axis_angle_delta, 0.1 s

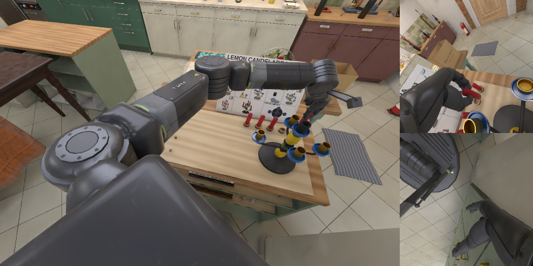R 39 -296 735, -86 -17 -48, 50 -9 -86, 96, tips 15 -12 123, 24 105 124, 6 106 125, -10 40 66, -21 39 60. L 642 24 1020, 0 0 -100, -97 26 0, 14, tips 15 -32 124, 24 -61 125, 6 -62 125, -10 -41 57, -22 -40 52. Base. Head 44 53. Camera 45 51 1452, 43 42 -80, 69 -72 0

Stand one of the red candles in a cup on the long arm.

right position: 0.0 0.0 0.0; rotation: -0.86 -0.52 -0.01 0.1; thumb: 0.0 0.0 0.0; index: -0.1 0.0 0.0; middle: 0.0 0.0 0.0; ring: 0.0 0.0 0.0; little: -0.1 0.0 0.1
left position: -2.3 -3.3 3.7; rotation: 0.14 0.96 -0.25 0.3; gripper: 0.0; thumb: 0.1 -1.3 -0.4; index: 0.0 0.4 -0.1; middle: 0.0 0.7 -0.3; ring: 0.0 0.0 0.0; little: 0.0 -0.1 -0.1
base: 0.0 0.0 0.0
